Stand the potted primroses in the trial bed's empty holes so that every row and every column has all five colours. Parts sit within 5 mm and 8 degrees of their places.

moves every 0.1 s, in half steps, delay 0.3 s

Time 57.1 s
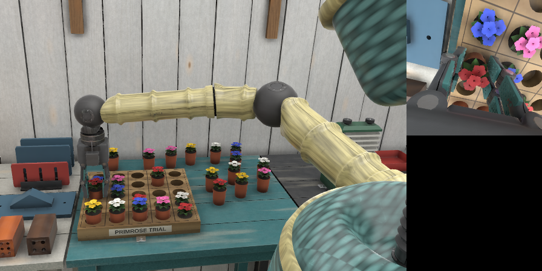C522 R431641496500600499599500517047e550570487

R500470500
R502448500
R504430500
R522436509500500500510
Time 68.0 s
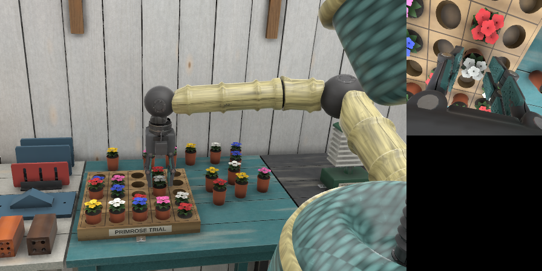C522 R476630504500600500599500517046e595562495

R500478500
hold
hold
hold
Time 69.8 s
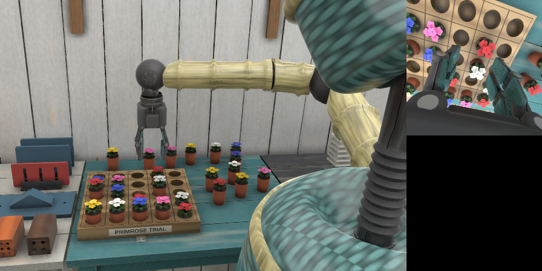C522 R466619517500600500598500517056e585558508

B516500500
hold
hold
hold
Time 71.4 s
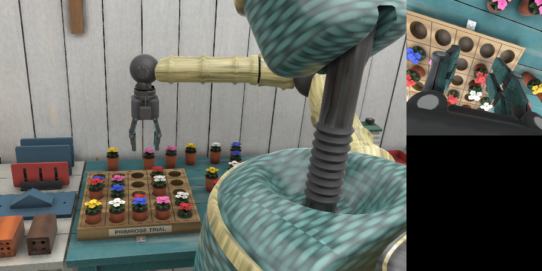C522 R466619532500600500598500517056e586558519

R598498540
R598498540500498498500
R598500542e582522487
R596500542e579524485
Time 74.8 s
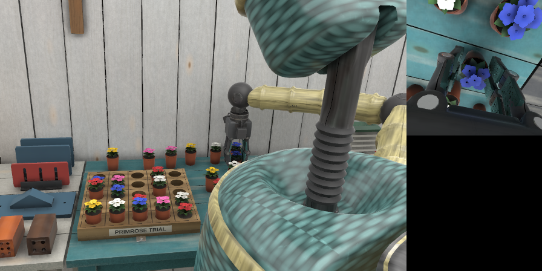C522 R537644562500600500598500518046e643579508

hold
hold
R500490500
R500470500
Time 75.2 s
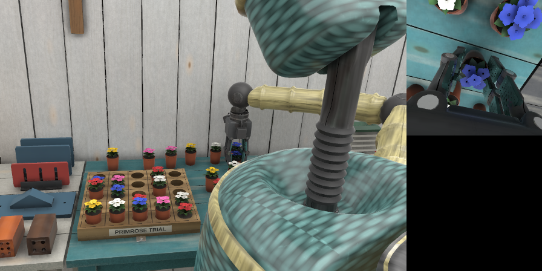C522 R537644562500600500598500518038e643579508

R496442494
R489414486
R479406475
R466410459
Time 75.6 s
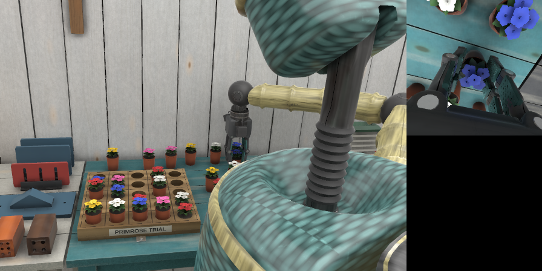C522 R537640562500600500598500518038e643577507

R456426444
R445444432500500500500
R439464424e468482511
R435482418
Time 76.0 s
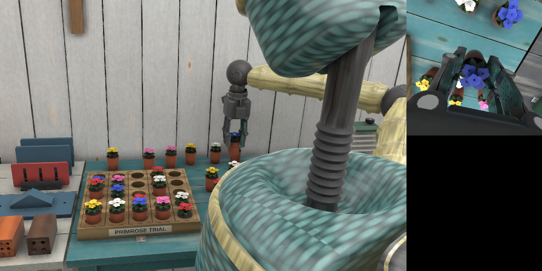C522 R531620555500600500598500518038e640570508

R433492419
R433498417
R433500417
R435500418
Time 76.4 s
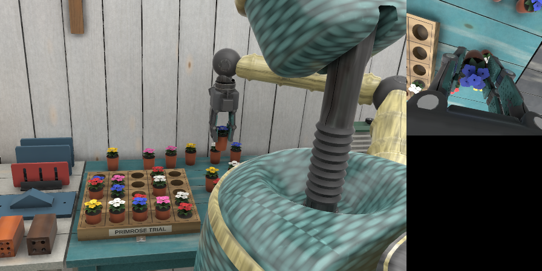C522 R518613538500600501598500518038e633565510

R433500419
R433500417e441482514
R433498417e436482512
R433500417e432478511
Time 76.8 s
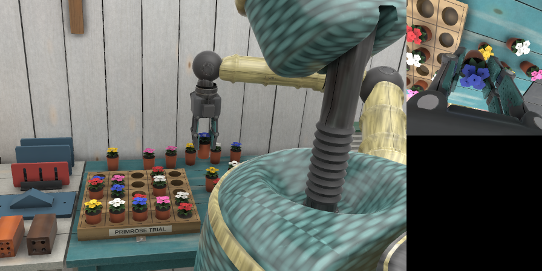C522 R504613521500600501598499518038e621559513

R433504417e428478509
R435510418500502500500e422478507
R443524430e436490508
R460540451498500502500
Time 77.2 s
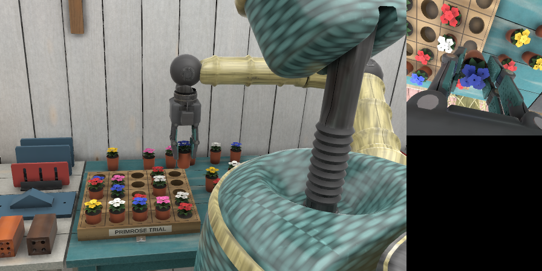C522 R489613502501600500598499518038e606555515

R479548475
R494542492
R498528498
R500512500
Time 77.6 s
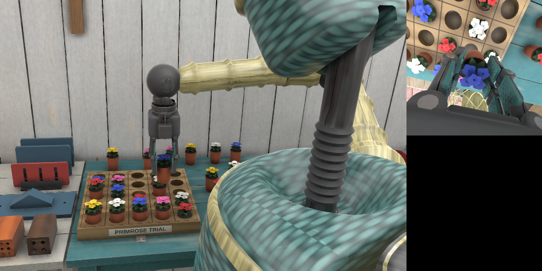C522 R478620489501600500598499517038e594554517

hold
hold
hold
hold
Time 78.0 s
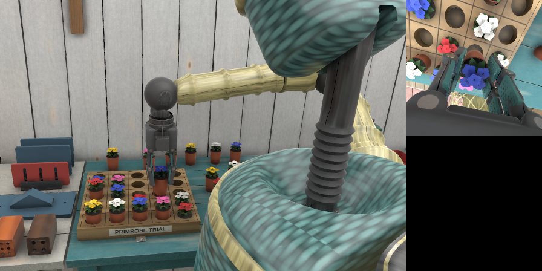C522 R478625489500600500598500518038e594556517

hold
R500500500
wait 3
R502522498
R502544498
R500546500
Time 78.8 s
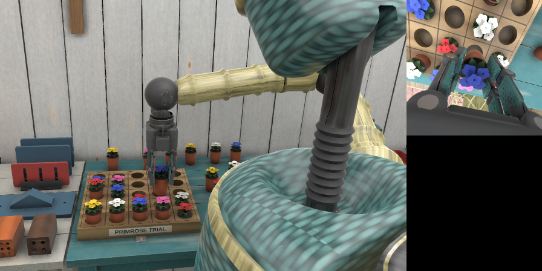C522 R478625489500600500598500518038e594556517

R500534500
R500528498
R500526498
R500524500
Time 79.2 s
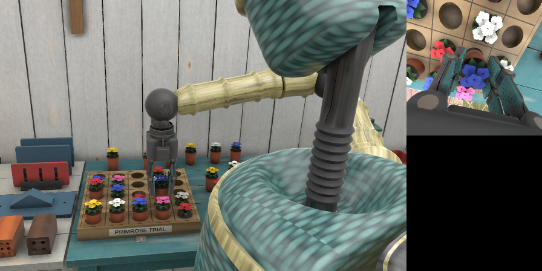C522 R478635489500600500598500518038e593560518

R500522500
R500516498
R498508498
R498502500
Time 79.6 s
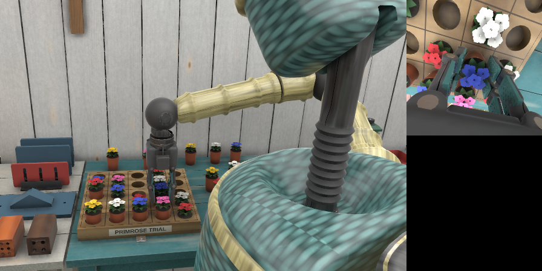C522 R478640489500600500598500518038e593562519

hold
hold
R500502500500500500508
hold
hold
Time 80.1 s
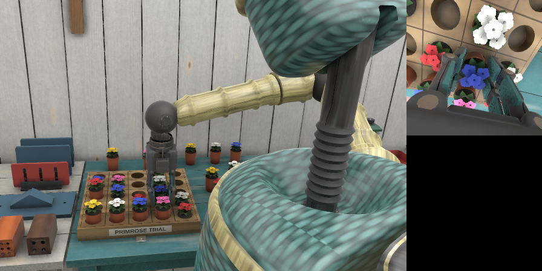C522 R478640489500600500598500518038e592562519

hold
R500488500
R500470500
R502448500e508482494
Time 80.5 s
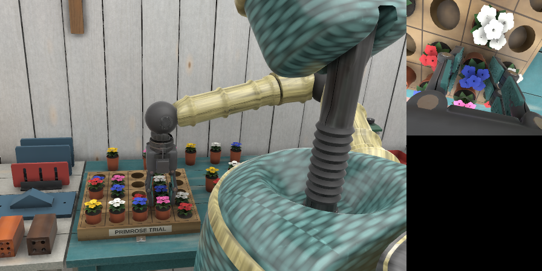C522 R478641489500600500598500518046e592562519

R506430502e514478491
R526432511500500500510e538482491
R557452524
R581476537
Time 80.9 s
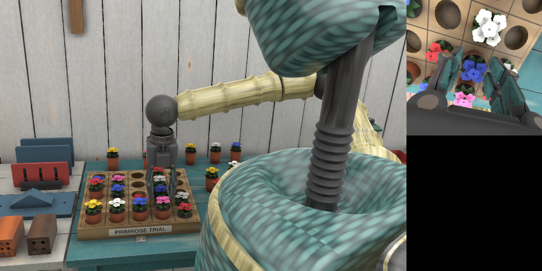C522 R479633489500600500598500518046e595558518

R592492543
R594500542
R592500543
R592506543502498498500
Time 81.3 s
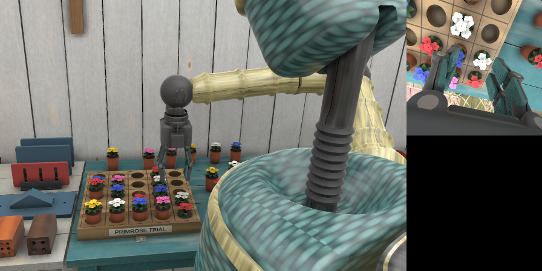C522 R492624495499600500598501518056e613559515

R588514541e587540475
R567520531
R539526519
R514522507500500498500
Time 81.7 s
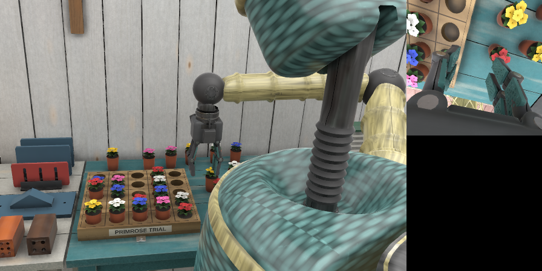C522 R513625504499600500598501519056e635567510

R504510500
hold
hold
hold
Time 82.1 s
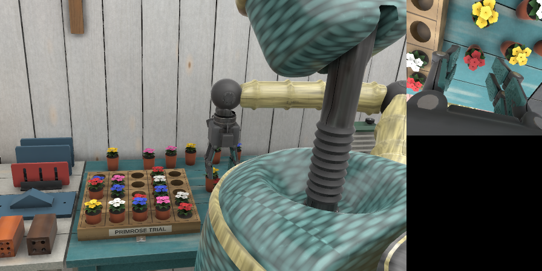C522 R520629508500600500598500519056e640570508

R498524500
R500548498
R500560500
R500556500500500500490
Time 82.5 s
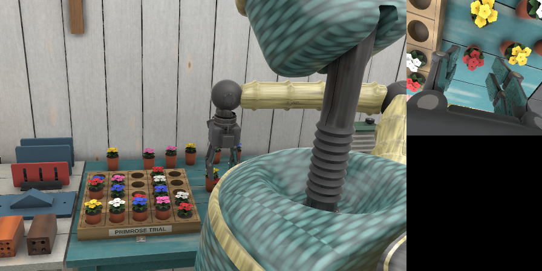C522 R521630508500600500598500519056e640571508

R500538498
R498518498
hold
hold
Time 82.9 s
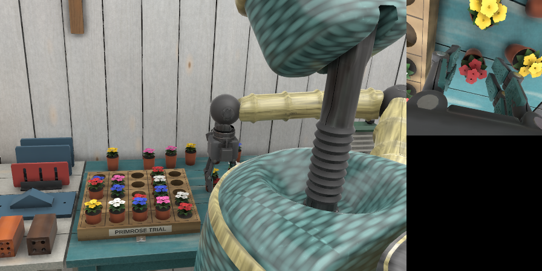C522 R521642508501600500598500519049e640574509

R500498500500500500490
hold
R500500498
hold
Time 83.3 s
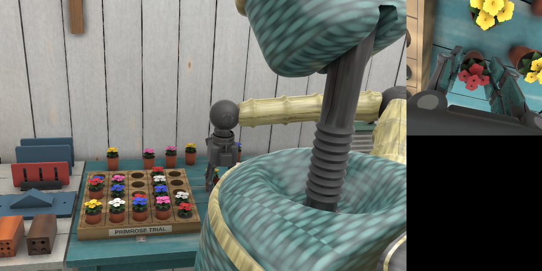C522 R521644508500600500598500519043e640574509

R500496498
R500480500
R496458500
R484430503e490482502
R468412505e472470507
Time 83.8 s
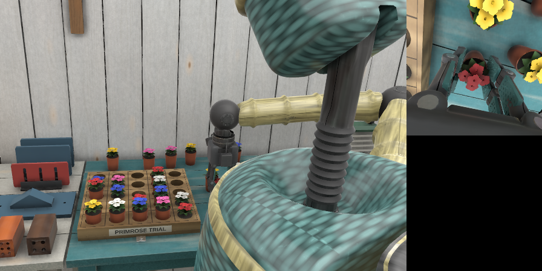C522 R521643508500600500598500519038e640574509

R446418512
R427432517
R411452519
R403470522
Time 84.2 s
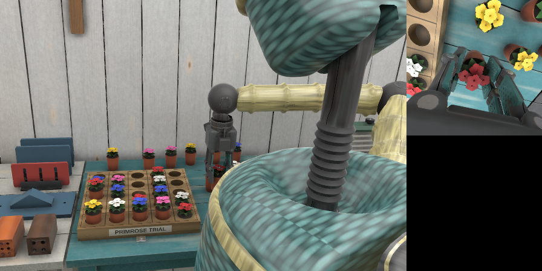C522 R516627509500600500598500519038e634567510

R399486524
R397496524
R397500524
R397500524502502502500e400496514
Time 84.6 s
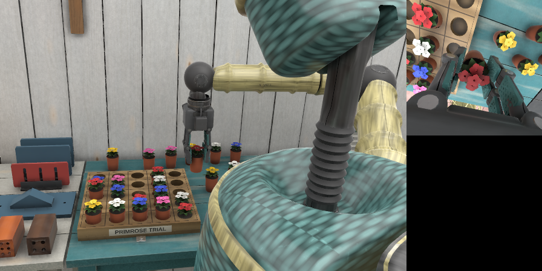C522 R496618514501600500598499519038e613559515

R397502524
R397502526
R397504526
R397506524
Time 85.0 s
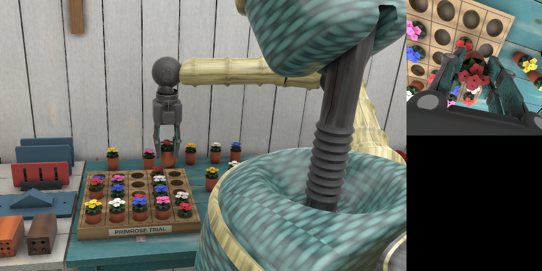C522 R474618519501600500598499518038e590557518

R403516524
R415528521
R443532514
R472530507
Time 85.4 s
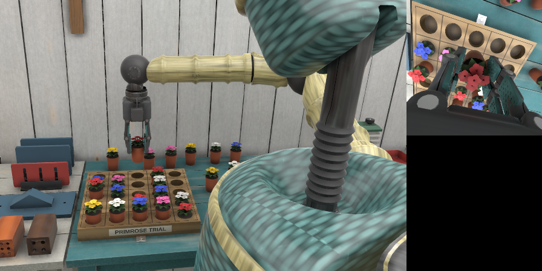C522 R451619525501600500598499518038e568557517

R492518502
hold
hold
R500522500
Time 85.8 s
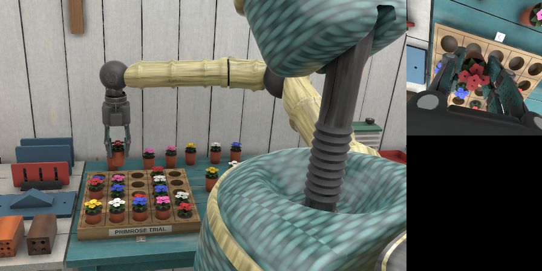C522 R441625528501600500598499518038e560560517

R500544502
R500546502
R500536500
R500526498
